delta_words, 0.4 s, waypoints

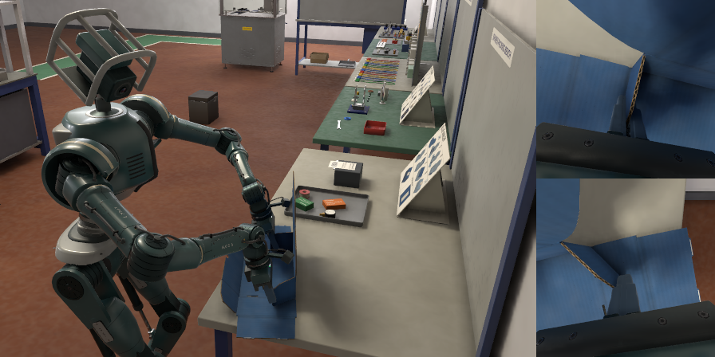R 22 859 1063, 28 96 0, -2 1 -100, 0. L 39 879 1358, 37 93 -1, -1 -1 -100, 2. Base. Camera 903, 1 42 91, 100 -1 0

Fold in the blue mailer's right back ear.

R right 11 down 1 away 67 tipleft 1 L left 1 down 15 away 3 tipleft 1 close 2 B500500500
